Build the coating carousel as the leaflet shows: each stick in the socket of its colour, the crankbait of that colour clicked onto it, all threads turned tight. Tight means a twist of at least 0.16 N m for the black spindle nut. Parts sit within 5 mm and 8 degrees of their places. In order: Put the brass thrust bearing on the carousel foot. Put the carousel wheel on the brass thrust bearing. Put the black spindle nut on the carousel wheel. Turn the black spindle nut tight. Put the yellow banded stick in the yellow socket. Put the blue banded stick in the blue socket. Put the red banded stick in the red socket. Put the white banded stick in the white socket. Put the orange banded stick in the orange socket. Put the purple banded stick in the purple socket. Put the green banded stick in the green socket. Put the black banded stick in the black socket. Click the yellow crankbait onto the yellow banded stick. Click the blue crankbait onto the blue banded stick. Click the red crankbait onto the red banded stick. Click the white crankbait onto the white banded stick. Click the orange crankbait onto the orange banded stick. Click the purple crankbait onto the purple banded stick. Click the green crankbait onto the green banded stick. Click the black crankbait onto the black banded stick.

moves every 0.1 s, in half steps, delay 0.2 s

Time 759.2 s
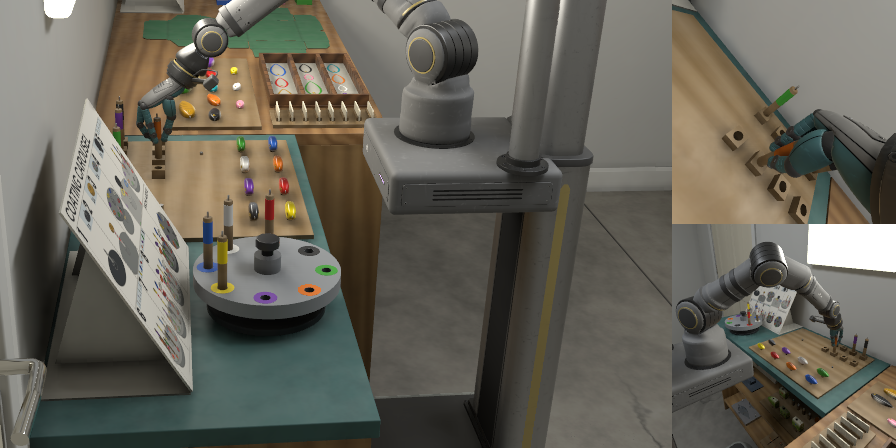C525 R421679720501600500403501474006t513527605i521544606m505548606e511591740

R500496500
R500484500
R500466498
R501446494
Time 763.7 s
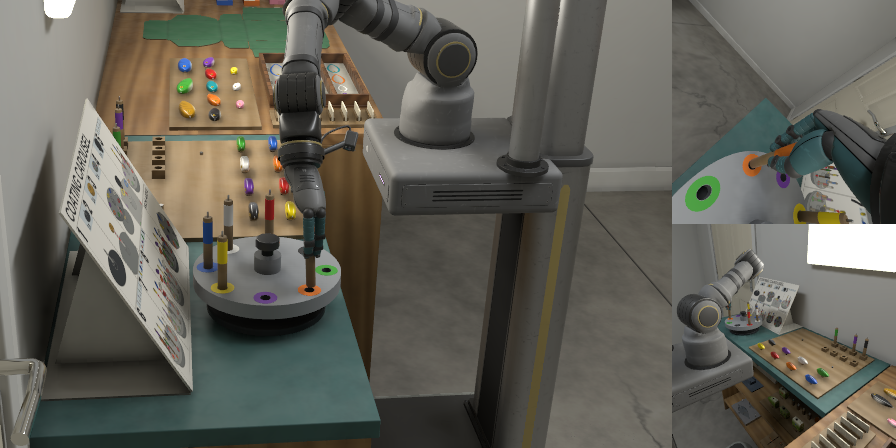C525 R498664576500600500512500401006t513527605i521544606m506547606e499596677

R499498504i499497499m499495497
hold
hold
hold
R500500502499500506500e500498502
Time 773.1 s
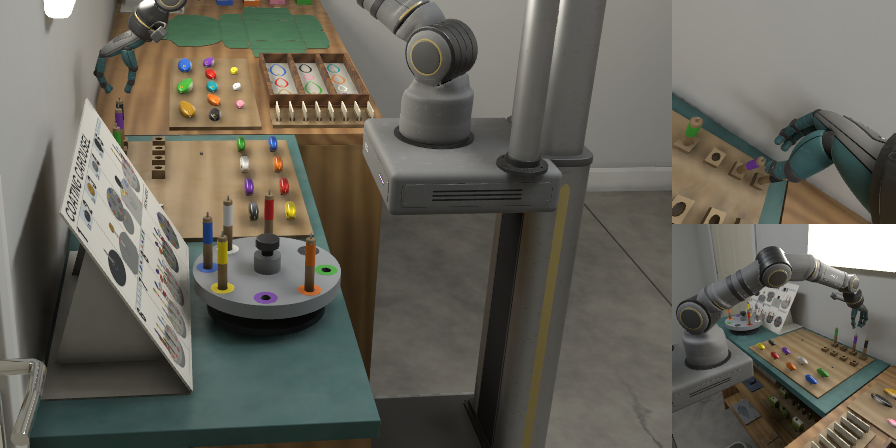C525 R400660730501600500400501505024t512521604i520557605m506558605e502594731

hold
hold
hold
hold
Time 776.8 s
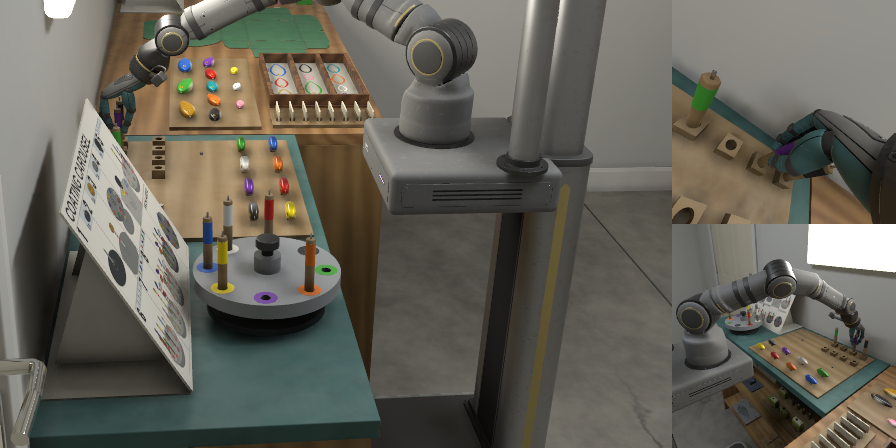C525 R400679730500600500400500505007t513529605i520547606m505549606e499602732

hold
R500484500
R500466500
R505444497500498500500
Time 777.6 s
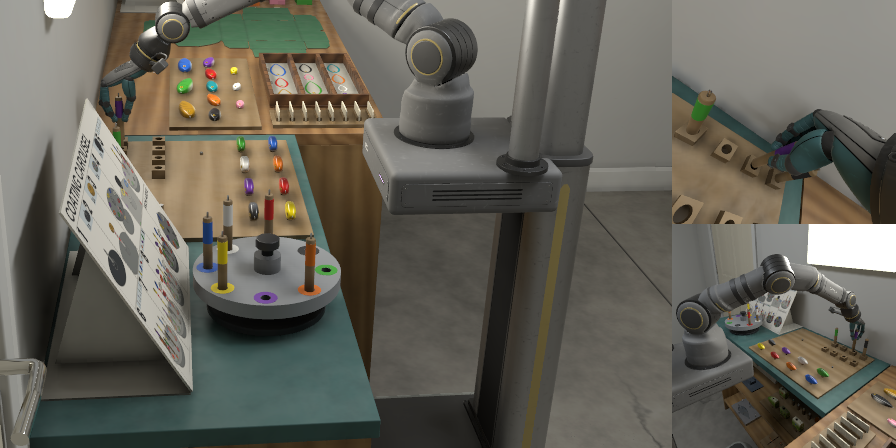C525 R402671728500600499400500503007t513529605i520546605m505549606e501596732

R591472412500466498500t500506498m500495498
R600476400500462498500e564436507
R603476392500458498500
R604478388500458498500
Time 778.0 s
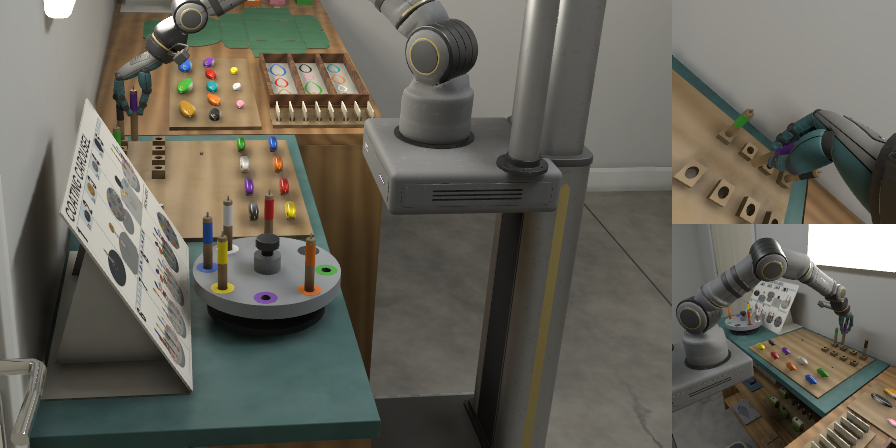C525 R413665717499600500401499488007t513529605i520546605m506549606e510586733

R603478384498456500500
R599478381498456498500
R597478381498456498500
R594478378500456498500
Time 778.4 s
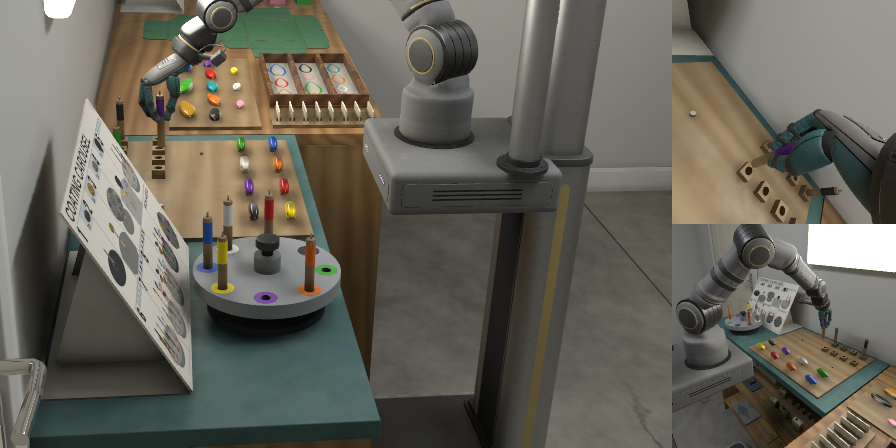C525 R427662702499600500405499469007t513528605i520546605m506549606e517579733

R590478375500456500500
R587478373500456500500
R583478372498456500500
R579478371498456498500
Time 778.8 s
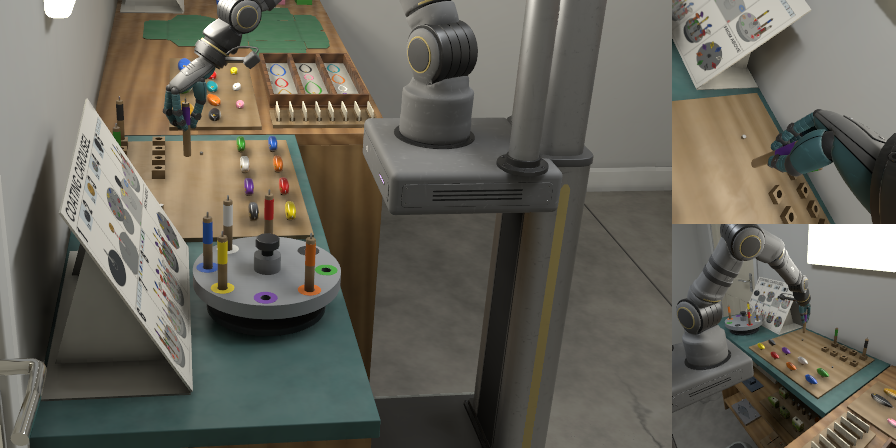C525 R443659681499600500416499446007t513528605i520546605m506549606e524574730

R578478369498456498500e490500490
R574478366500456498500e481502484
R572478366500456500500
R567476362498456500500
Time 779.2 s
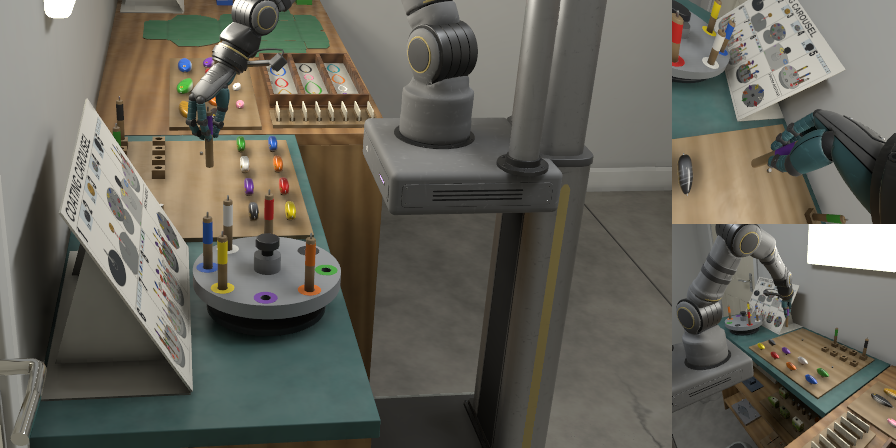C525 R455655661500600500430500428007t513528605i520546605m506549606e523572728

R563476362498456500500
R559476361498456500500
R557478360500456500500
R553478360500456500500
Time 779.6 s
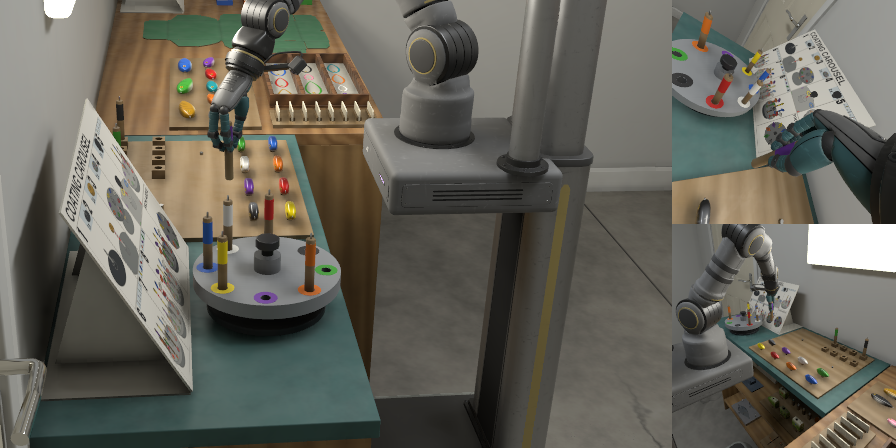C525 R465652640500600500449500414007t513528605i520546605m506549606e518574722

R551478357500456500500
R547478357498458500500
R543478356498458500500
R539480355498458500500e440556404
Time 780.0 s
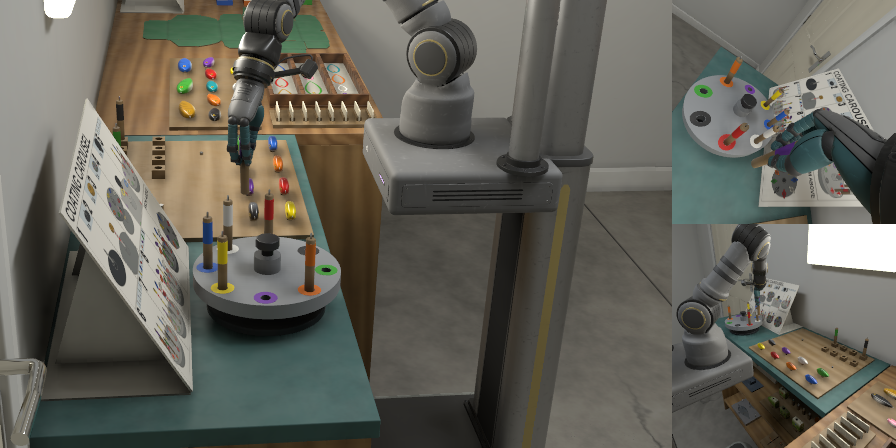C525 R472649621500600501467500405007t513528605i520546605m506549606e511576715

R538482355500458500500e444564393
R533490356500460500500
R529502359500460500500
R525528366498462500500
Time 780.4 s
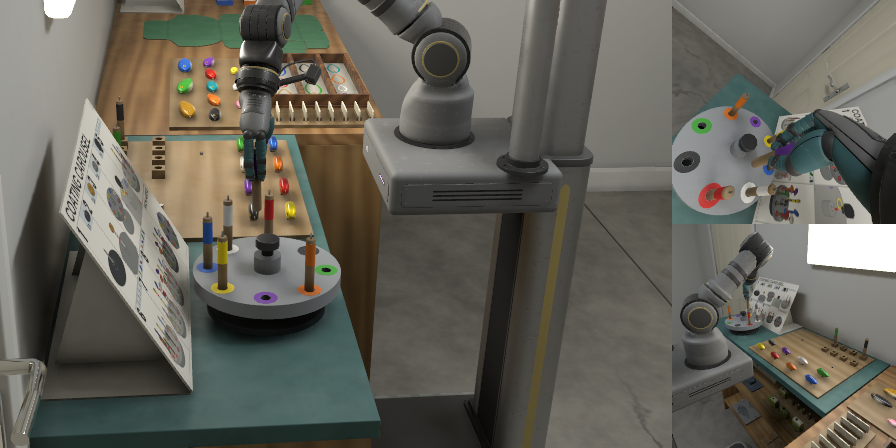C525 R478646596500600501492501400007t513528605i520546605m506549606e500586696

R521554378498466500500
R517576397498472502500t501506498i499499499
R512584419498478502500
R506578448
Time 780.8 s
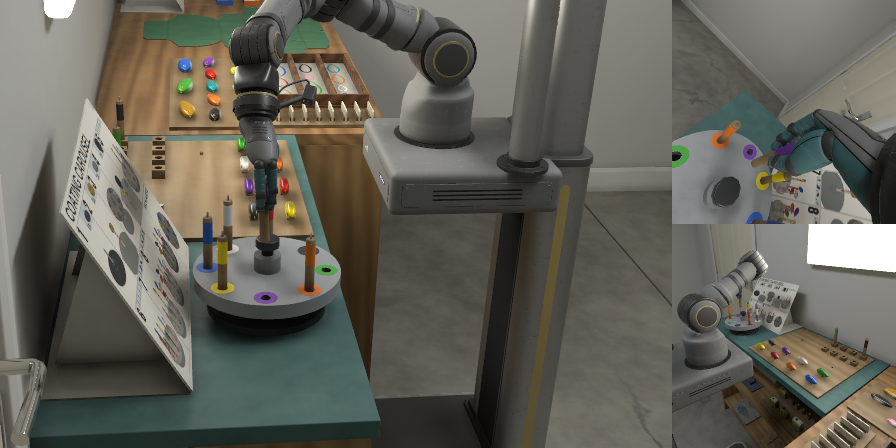C525 R482652576501600501511500401007t513528605i520546605m506549606e497600677

R502566472500492502500
R500542490
hold
hold
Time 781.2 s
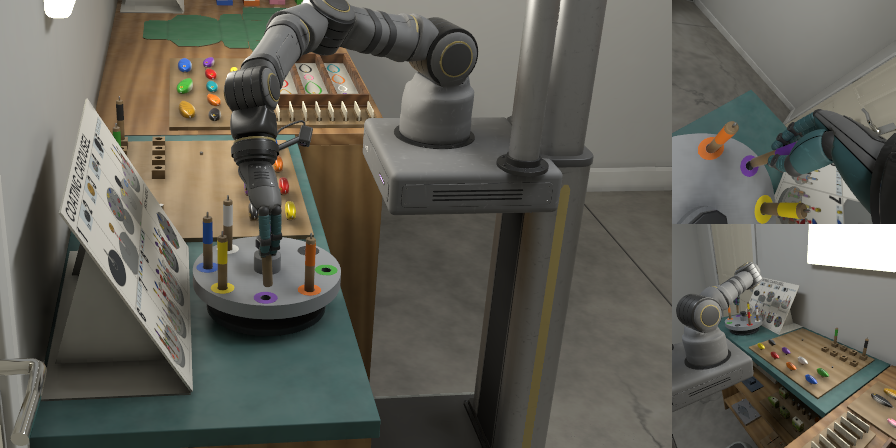C525 R483663569500600501517501401007t514529605i520547605m506549606e498608669

R500502502498500500500
hold
hold
R502502502497500505500
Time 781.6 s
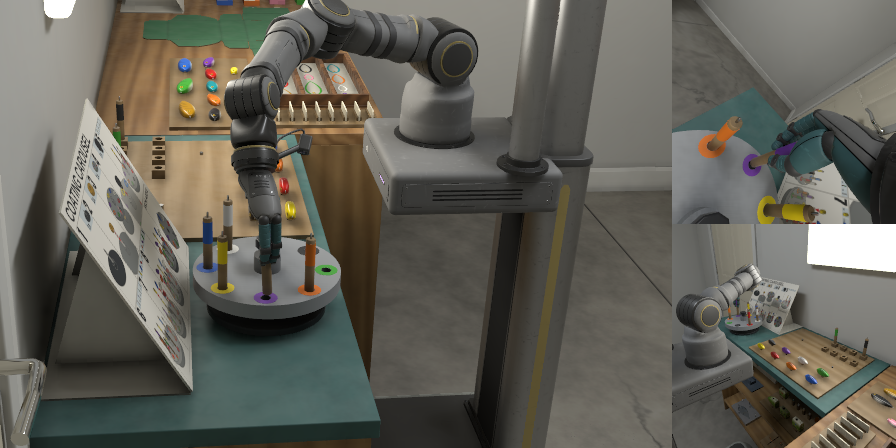C525 R483664569500600500517500402007t514529605i520547605m506549606e498608669

R501504504494500509500
R501506504494500509500
R501506504
R499506504
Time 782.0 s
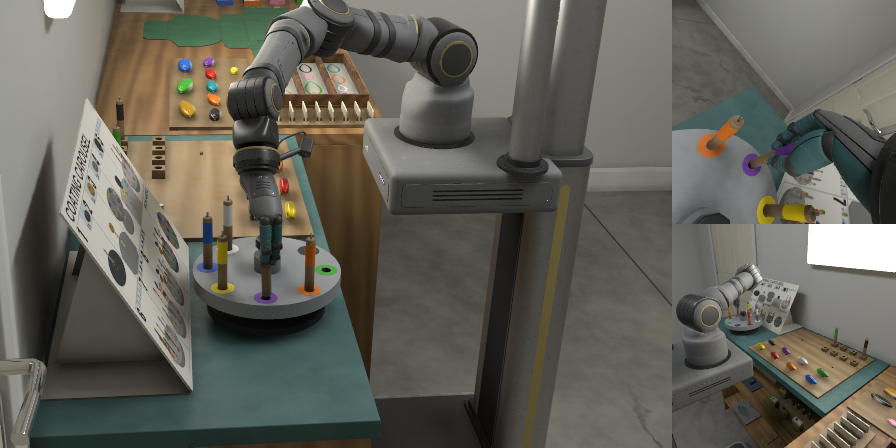C525 R483665569497600498517499402007t514529605i520547605m506549606e498607671

R500506502
R500508502
R500508502
hold
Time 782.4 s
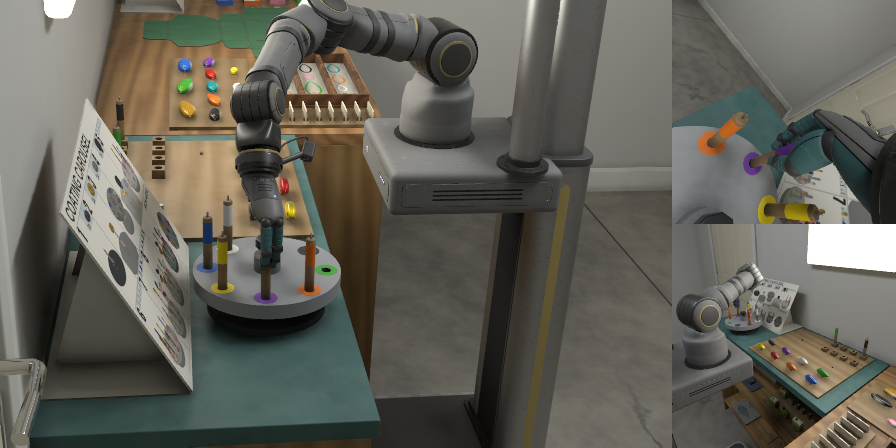C525 R483666570496600497517498402007t514529605i520547605m506549606e497607671

hold
Rt499506499i500498500
hold
hold
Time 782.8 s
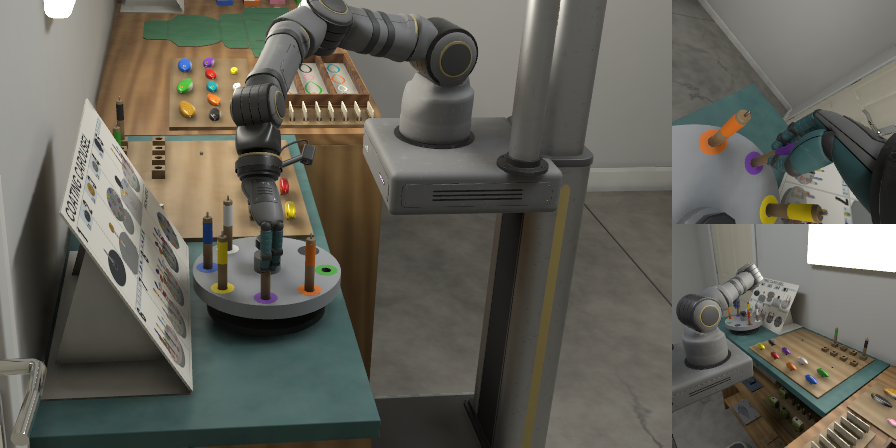C525 R483667570496600497517498402007t514529605i520547605m506549606e497608671

hold
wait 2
R499498504
hold
hold
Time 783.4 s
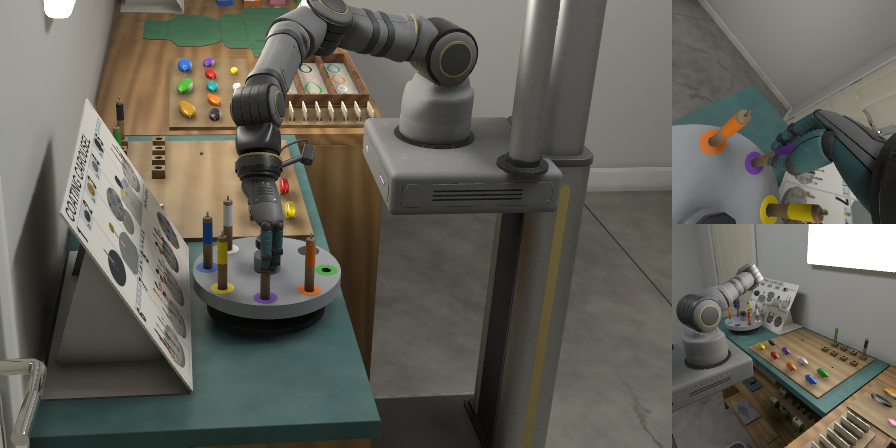C525 R483667570496600497517498402007t513529605i520546605m506549606e497608671

hold
R501506504
R501514504t499505499i500499500m499496498
R501518504t500502500m500499500
R499516504t500499500i500501500m500501500
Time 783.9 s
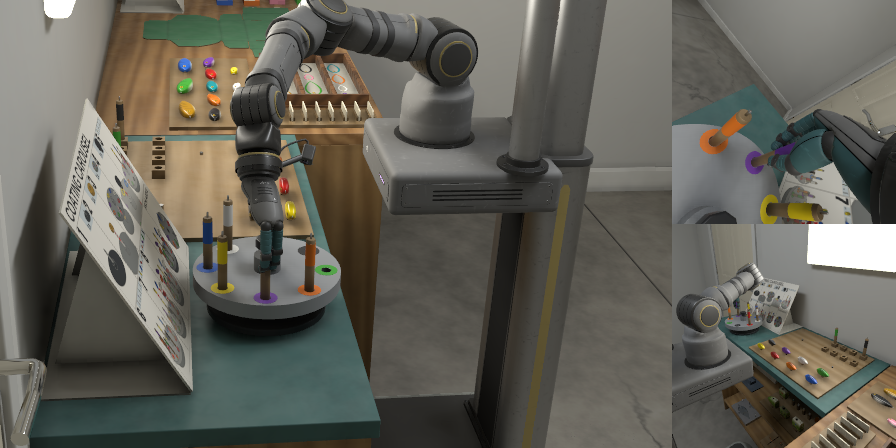C525 R483667570496600497517498402007t513528605i520546605m506549606e497608671

R500510502t500499500i500502500m500502500
Rt500498500i500503500m500502500
Rt500497500i500503500m500503500
R500496502t500495500i500506500m500505500
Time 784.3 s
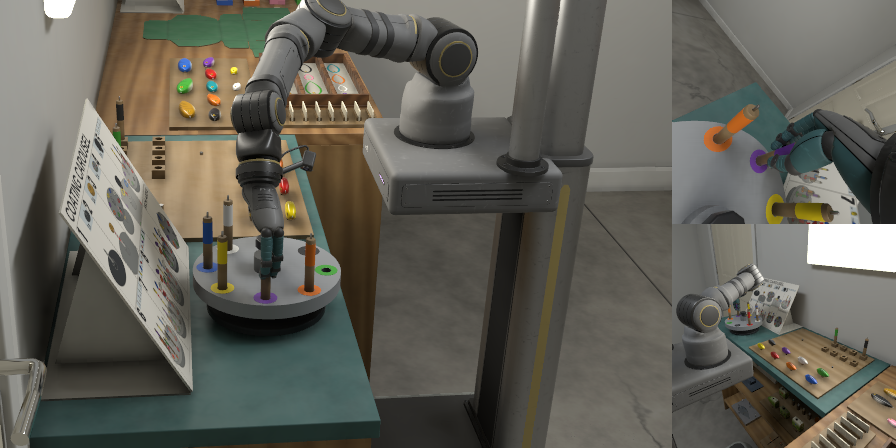C525 R483670570496600497517498402010t513527605i520548606m505551606e497608671

R500480502t500494499i500508500m500506499e499498504
R500456502t500496499
R500424502t500498499
R499400504500502500500
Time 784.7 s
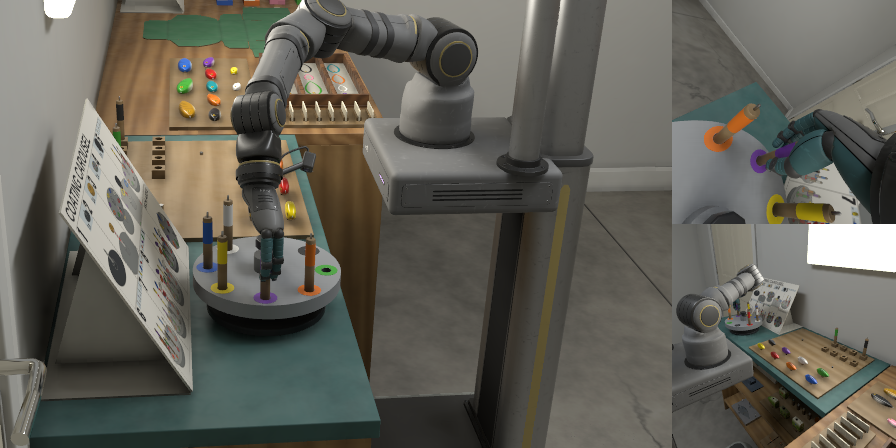C525 R483669570496600497517498402018t513523605i520553606m505555606e497608671

R496394509
R492404519500506500500
R478432540500512500500
R463458564500520500500
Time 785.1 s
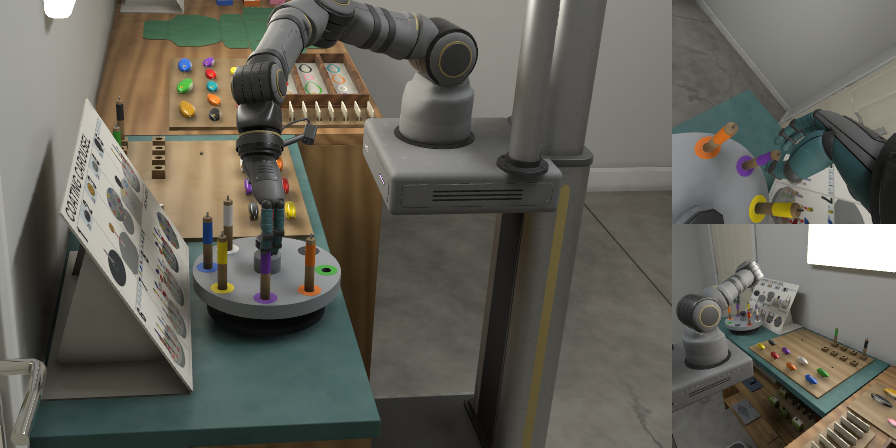C525 R483655570496600497517498401023t513521604i520557606m505558605e498602673

R446480593498528498500e488454587
R434490615498536498500e491452604
R427496628498540498500e498452610
R424498634500542498500e509452608
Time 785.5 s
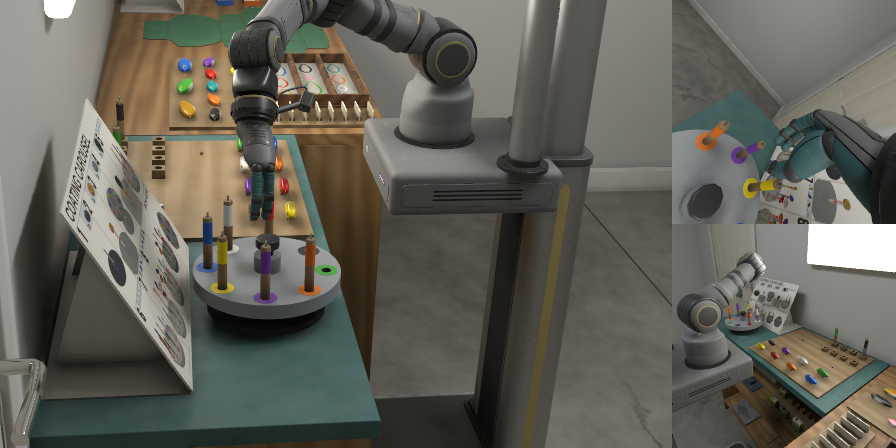C525 R477648580495600497506497400023t513521604i520557606m506558605e497595684

R422500635500542498500e516454601
R421502637500542498500e522458594
R421504637500542498500e527462587
R422506635500542498500e529468579
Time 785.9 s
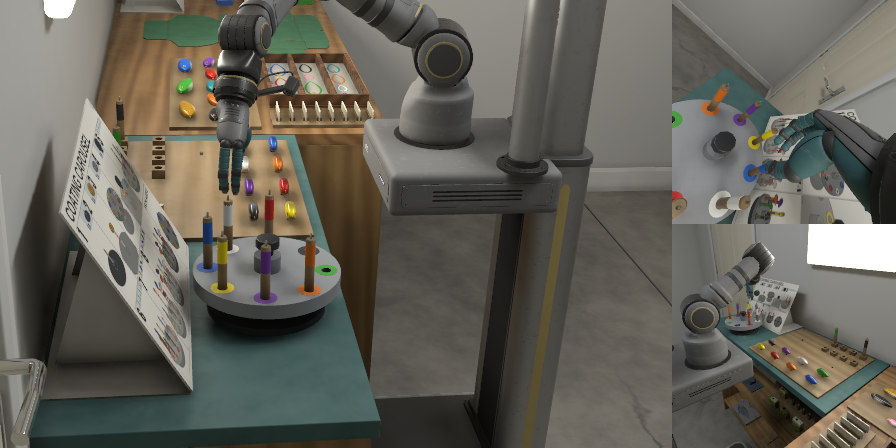C525 R467648597496600497487497401023t513521604i520557606m506558605e498589697

R422508635500544498500e530472571
R422508635500544498500
R422510635500544498500
R422510635500542498500
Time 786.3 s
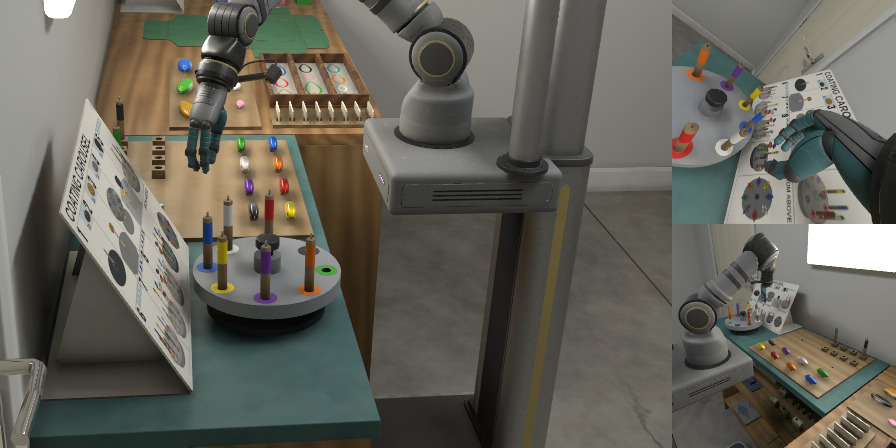C525 R454649620496600498462497407023t513521604i520557606m506558605e503583712

R422510635500542498500
R421510637500542498500
R422508635500542498500
R419508637500544498500
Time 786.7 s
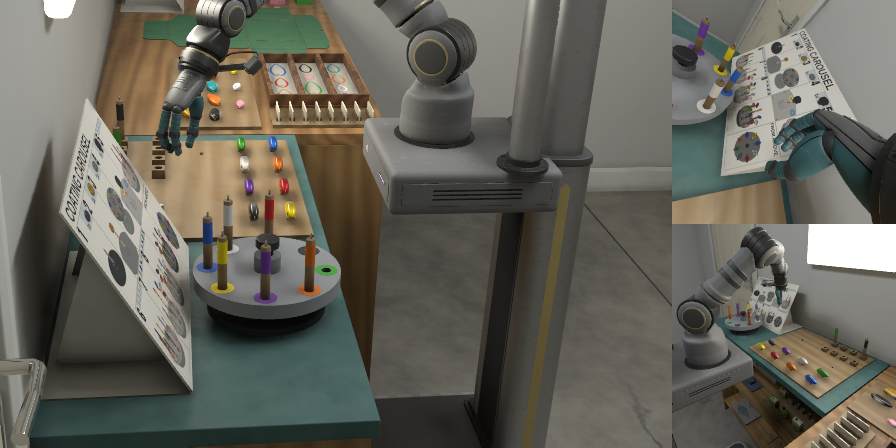C525 R443650638497600499445497417023t513521604i520557606m506558605e506581718

R422508635500544498500e510506531
R422508635500544498500
R422510635500542498500
R420508635500542498500
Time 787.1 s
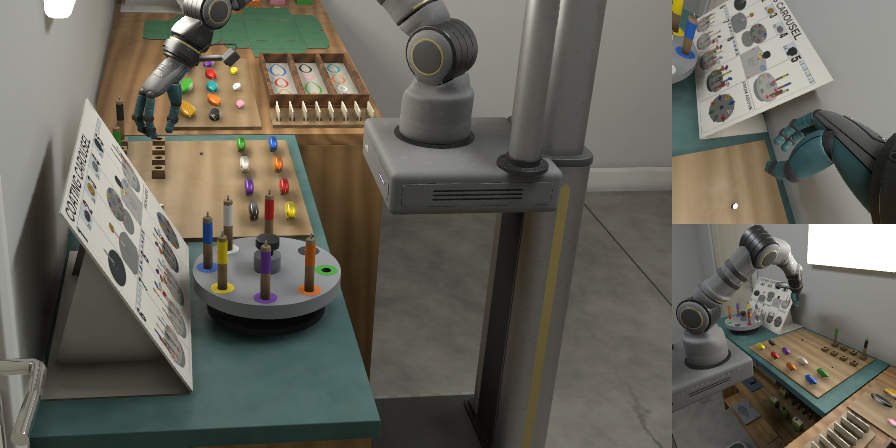C525 R430652661498600499426498433023t513521604i520557606m505558605e509581725

R420510635500542498500
R422510635500542498500
R424510634500542498500
R428510626502540498500
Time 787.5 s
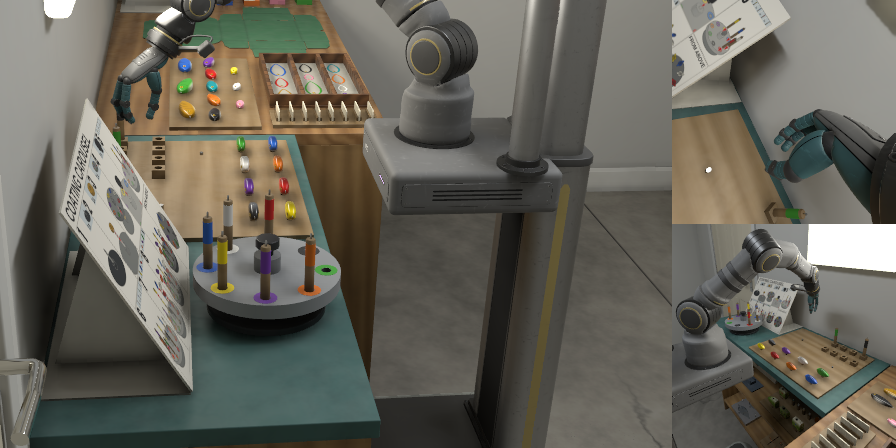C525 R419653679499600499414499449023t513521604i520557606m505558605e508584727

R438518606502534500500
R453528580502526500500
R469540551500518500500e480530506
R484544529e484526507
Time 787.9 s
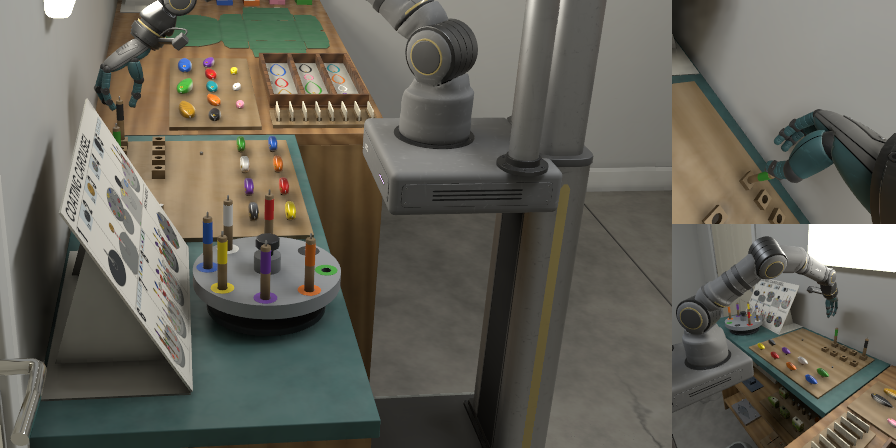C525 R408655698500600500405500468023t513521604i520557606m505558605e505588729

R493534513
hold
hold
R500502500
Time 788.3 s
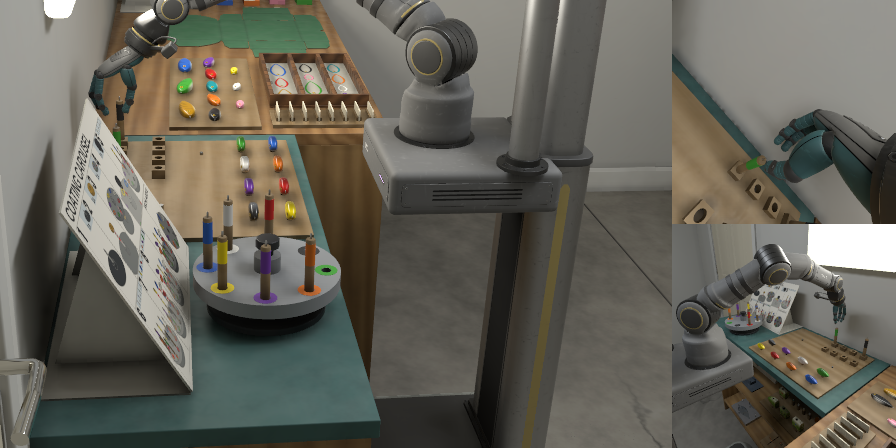C525 R404661705500600499403500476023t513521604i520557606m505558605e502593730

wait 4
R500500500
hold
hold
R500508498502500500500
R501518496
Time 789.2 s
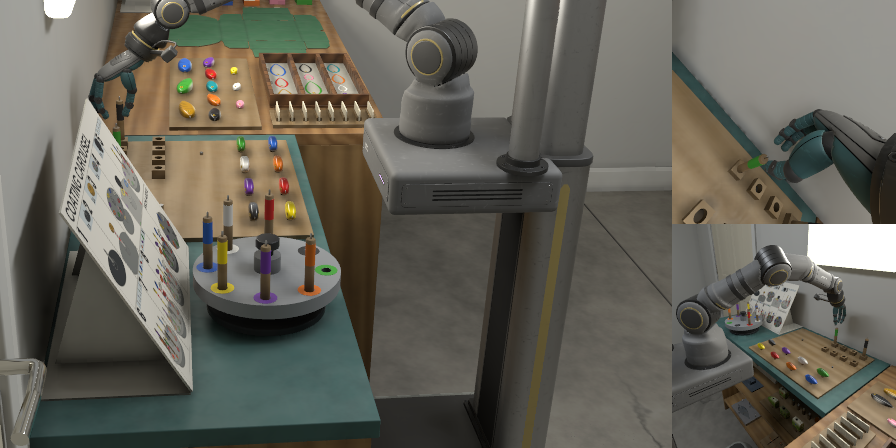C525 R404662705500600500403500476023t513521604i520557606m505558605e502593730

R501532496
R500546498
R500562500
R500574500
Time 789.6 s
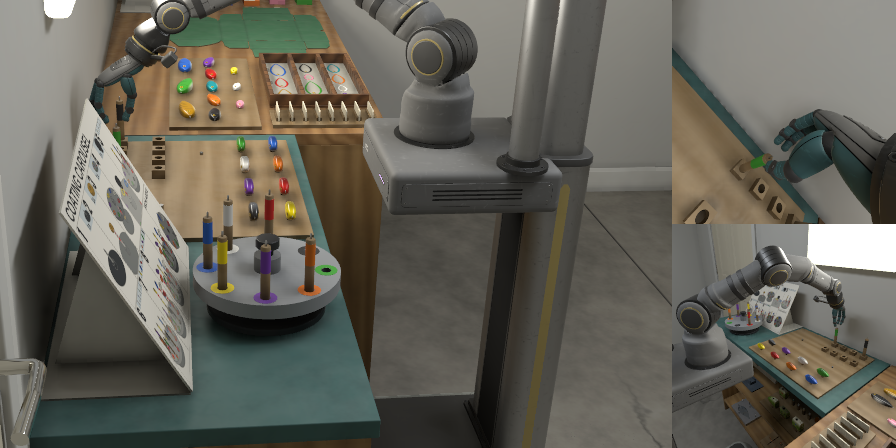C525 R404666704500600500403500476023t513521604i520557606m505558605e501594729

R500572500
R500562500
R500540500
hold
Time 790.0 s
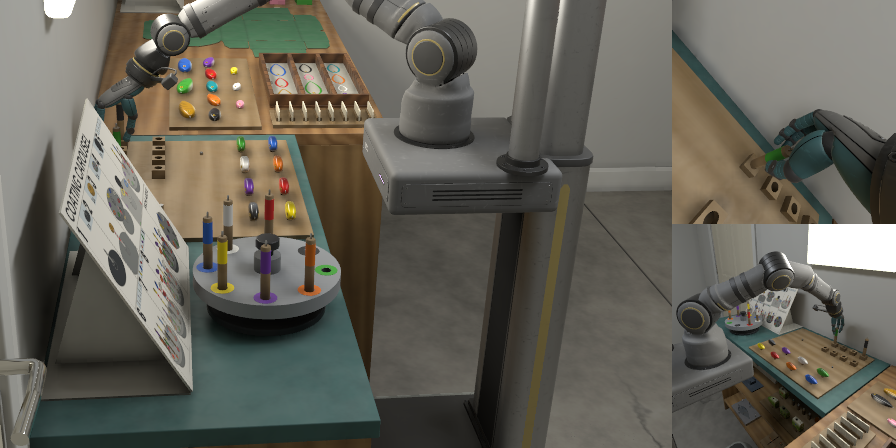C525 R404677704500600500403500476024t513521604i520557606m505558605e499598728

R500508500
Rt500503500i500496500m500497500
Rt500505500i500494500m500495500
Ri500494500m500495500
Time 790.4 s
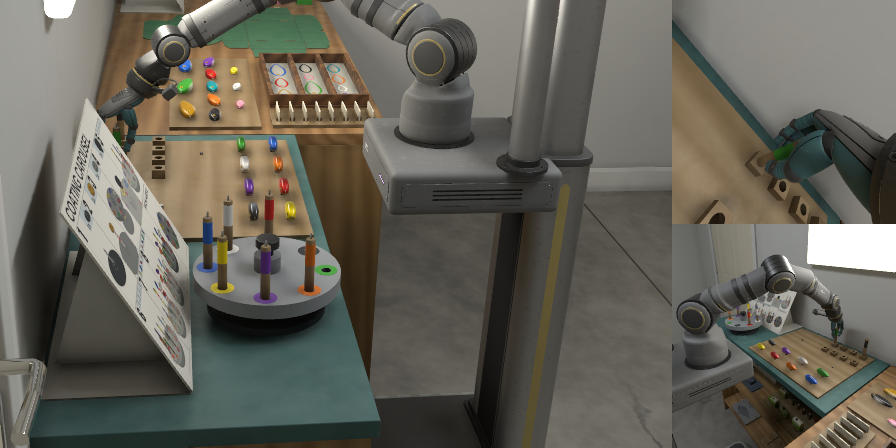C525 R404679704500600500403500476023t513521604i520557606m505558605e498599728

Rt500504500i499493500m500495500
Rt500504500i499494500m500494500
Rt500504500i500493500
Rt500504500i500493499m500494499
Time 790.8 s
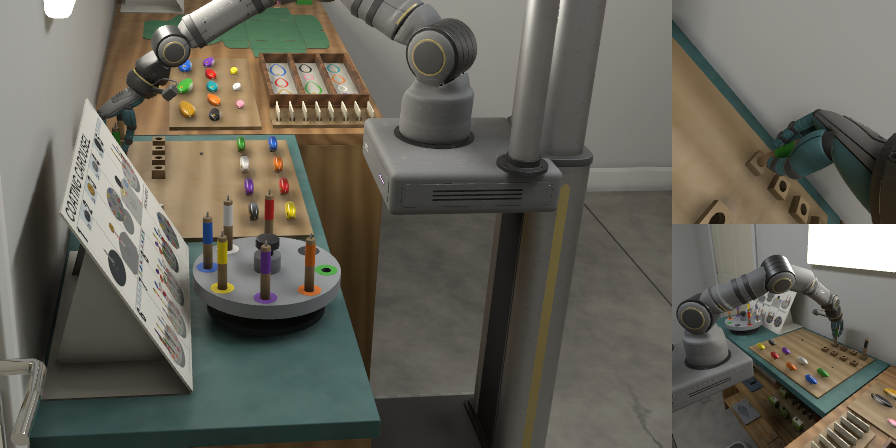C525 R404679704500600501403500476011t513527604i520549606m505551606e498599728

Rt500502499i500498499m500499499
Rt500505498i499498498m500498498
Ri499500499
Rt500507498i499497499m500496499
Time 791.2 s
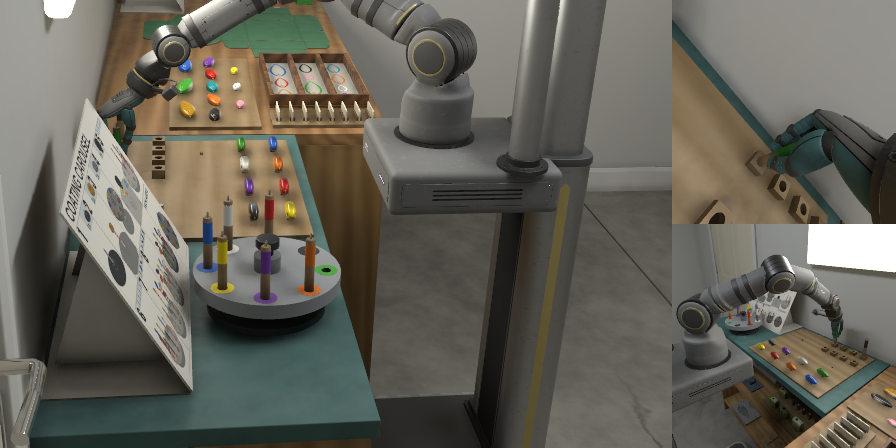C525 R404679704500600501403500476008t513526605i520545606m506549606e498599728

Rt500506499
hold
Rt501505499
Rm499497499
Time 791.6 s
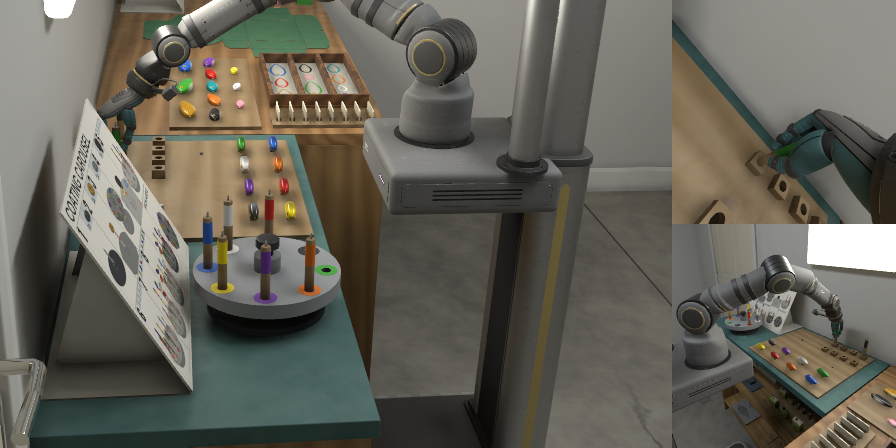C525 R404679704500600501403500476007t513527605i520545605m506549606e498599728

R500496500
R500484500
R500466500
R505446497500498500500
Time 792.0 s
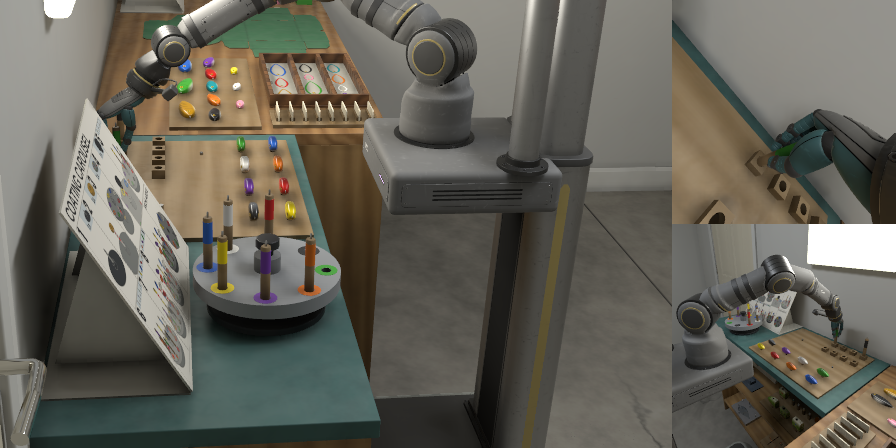C525 R404679704500600501403500476007t513527605i520545605m505549606e498599728

R514434491500494500500
R534438474500488500500
R557450460500480500500
R582462439500470500500e547452520
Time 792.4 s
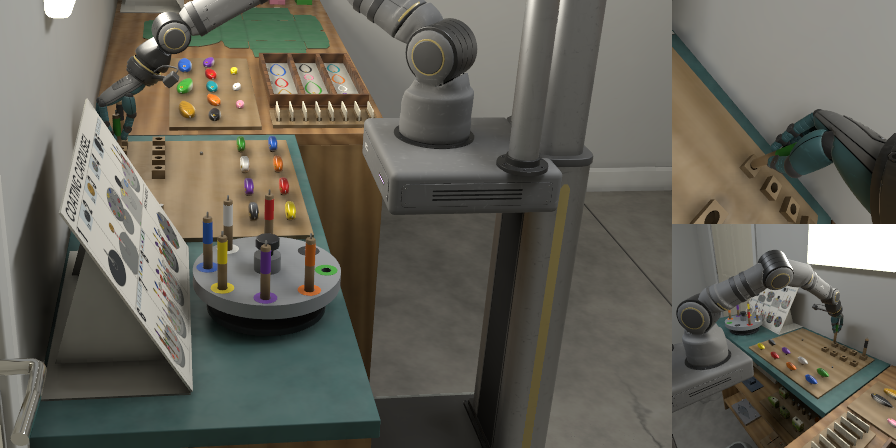C525 R405672703500600501403500474007t513527605i520545605m505549606e500596729

R599470424500462500500
R611474414500458498500
R615474407500456498500t500506498
R617474403498454498500m500496498
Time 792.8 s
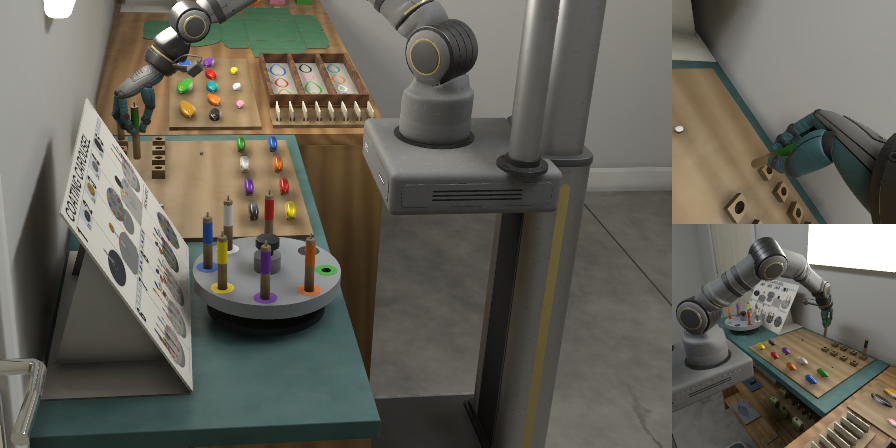C525 R417666695499600501408499460007t513528605i520545605m505549606e506588731

R616474401498454498500
R614474399498454498500t500506499
R613474396500454498500
R609476395500454498500
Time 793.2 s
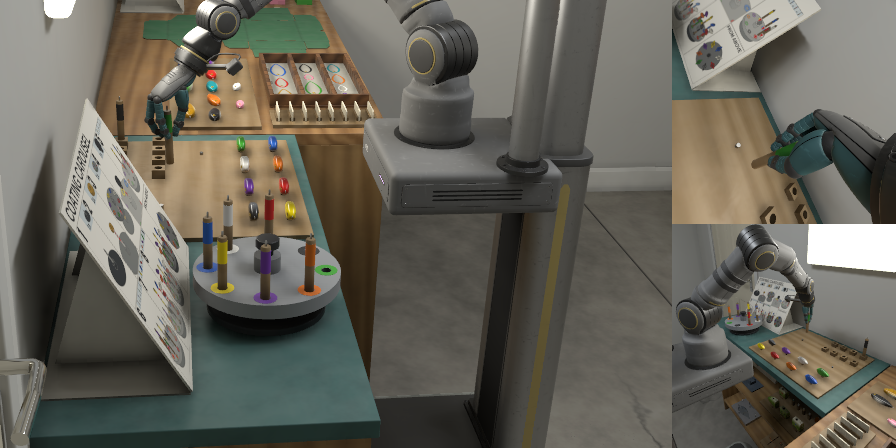C525 R434662680499600501420500440007t513528604i520545605m505548605e514581732

R607476393500454498500
R606476391498454498500e506494499
R604474390498454500500e499498496
R602474388498454500500
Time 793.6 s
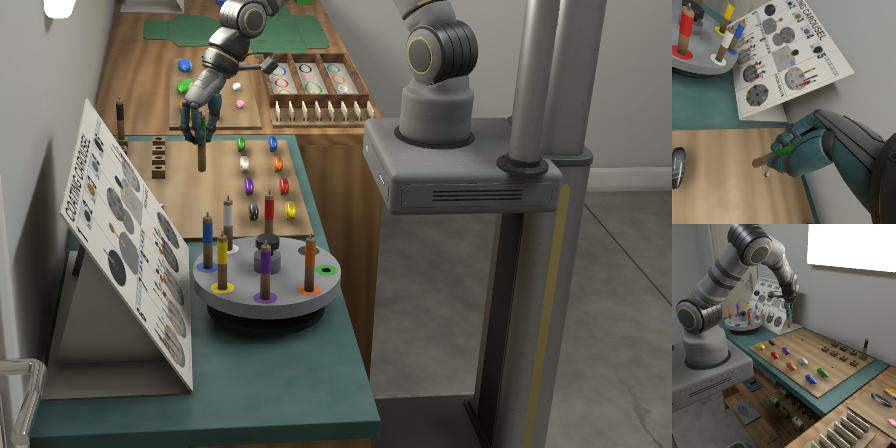C525 R451658664500600501436500423007t513528605i520545605m505548605e519578732

R600474388498454500500
R599474385500454498500
R595474383500454498500
R593474382500454498500
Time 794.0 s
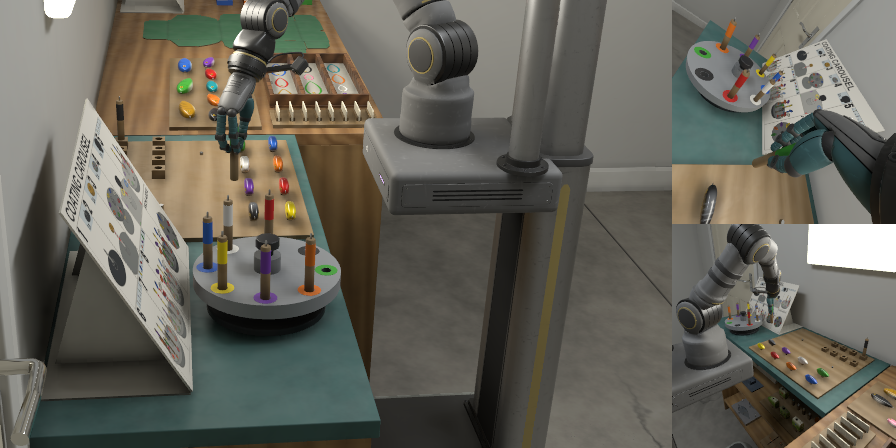C525 R468654645499600500459500409007t513528605i520545605m505548605e518577729

R589474381498454500500
R588480379498454500500
R586488377498454500500
R584506376498456500500
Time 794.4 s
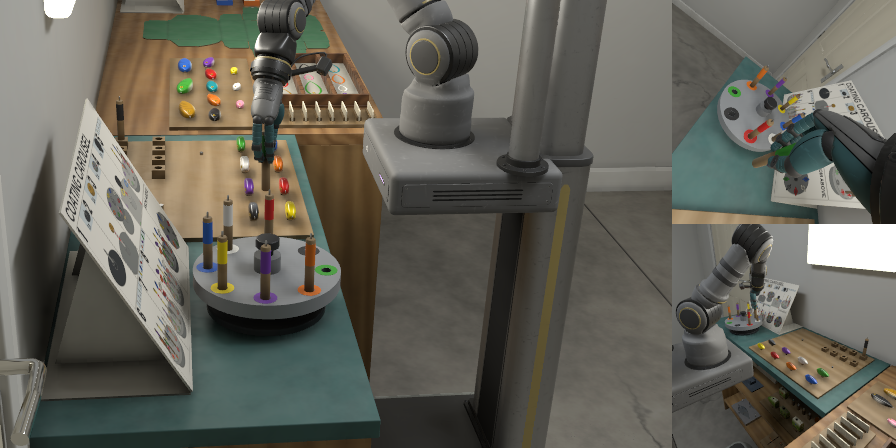C525 R482650626500600501483501402007t513528605i520545605m505548605e512577721

R582520378498456500500e444536403
R577532379498458500500e445546397
R573538382500460500500
R561546400500466500500
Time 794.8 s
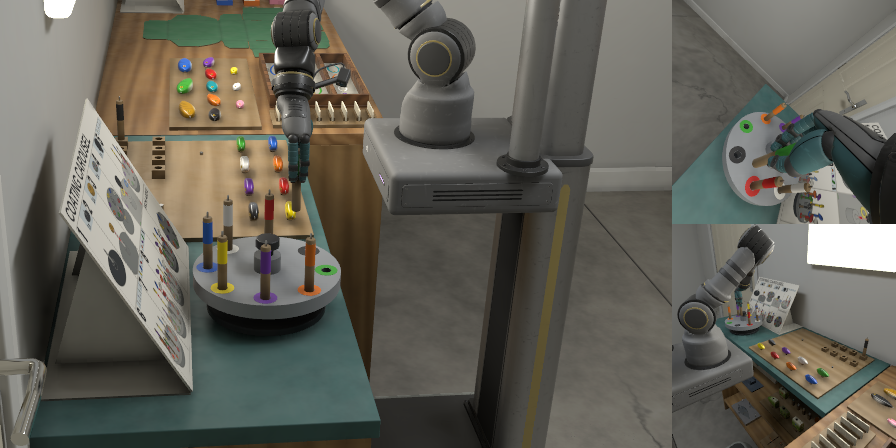C525 R493651610500600500503500400007t513528605i520545605m505548605e506580711

R546552422500472500500
R530554453
R515552475498490500500
R506536491
